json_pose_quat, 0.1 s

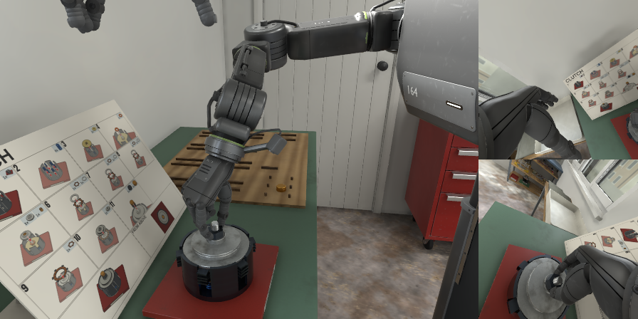R 503 89 109, -8 -7 -99, 74 66 -11, 9, tips 6 23 104, 14 53 105, 5 36 55, -8 33 50, -18 33 45. L 538 225 420, 0 0 -100, -100 0 0, 81, tips 13 10 103, 18 -89 104, 3 -90 105, -11 -90 102, -24 -88 86. Base. Camera 478 526 410, -4 -92 -38, -100 5 -3
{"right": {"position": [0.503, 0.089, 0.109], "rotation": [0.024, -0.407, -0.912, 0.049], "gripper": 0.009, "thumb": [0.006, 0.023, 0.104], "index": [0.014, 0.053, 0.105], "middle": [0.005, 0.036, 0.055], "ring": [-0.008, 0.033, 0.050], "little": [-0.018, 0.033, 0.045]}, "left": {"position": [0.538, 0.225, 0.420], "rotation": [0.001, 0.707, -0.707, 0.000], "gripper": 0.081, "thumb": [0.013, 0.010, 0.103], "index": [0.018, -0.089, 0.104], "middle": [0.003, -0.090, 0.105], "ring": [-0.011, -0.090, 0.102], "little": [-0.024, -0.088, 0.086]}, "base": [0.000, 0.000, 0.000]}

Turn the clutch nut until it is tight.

{"right": {"position": [0.503, 0.088, 0.110], "rotation": [0.033, -0.584, -0.810, 0.044], "gripper": 0.000, "thumb": [0.018, 0.053, 0.092], "index": [0.018, 0.027, 0.092], "middle": [0.005, 0.037, 0.053], "ring": [-0.008, 0.034, 0.048], "little": [-0.018, 0.034, 0.044]}, "left": {"position": [0.538, 0.224, 0.420], "rotation": [0.000, 0.707, -0.707, -0.001]}}
